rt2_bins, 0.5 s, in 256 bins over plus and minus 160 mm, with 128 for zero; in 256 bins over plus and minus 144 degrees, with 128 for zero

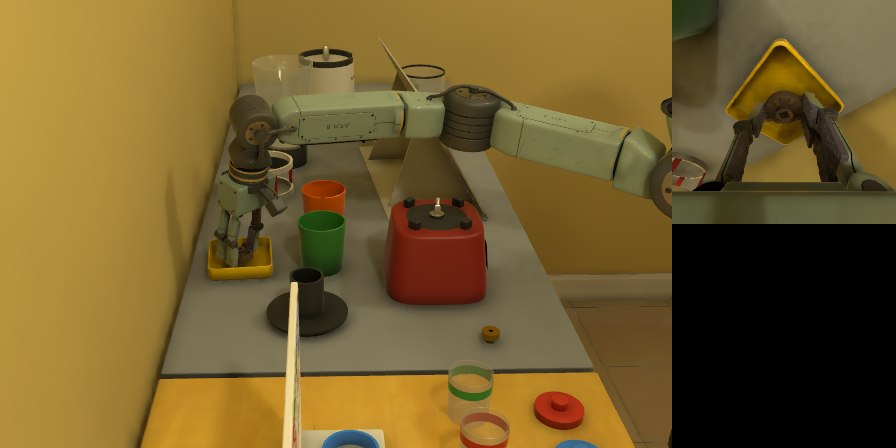R 942 -7 36, 18 -11 -98, 53 85 0, 45. Base. Camera 563 1190 700, 15 -88 -45, -99 -17 0

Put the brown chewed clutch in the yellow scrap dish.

0 128 128 123 128 128 128 183 128 128 128
